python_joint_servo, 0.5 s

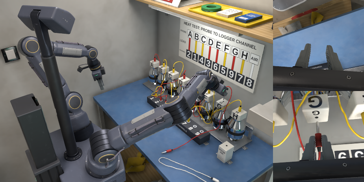R joints 17 56 48 57 -83 47 37, 779 -215 268, 73 -2 -68, 2 100 0, 13. L joints 13 -18 7 127 -14 60 -28, 287 271 262, 16 -8 -98, 44 90 0, 32. Torso joints 512. Base. Camera -215 -931 1030, 44 72 -54, 83 -55 -5
right.servo_j([0.289, 0.985, 0.833, 1.002, -1.455, 0.822, 0.642])
right.gripper.move(0.013)
left.servo_j([0.234, -0.314, 0.127, 2.224, -0.243, 1.048, -0.488])
left.gripper.move(0.032)
torso.move(0.512)
base.move(0.000, 0.000, 0.000)

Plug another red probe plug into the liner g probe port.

right.servo_j([0.293, 0.986, 0.829, 1.010, -1.458, 0.814, 0.649])
right.gripper.move(0.001)
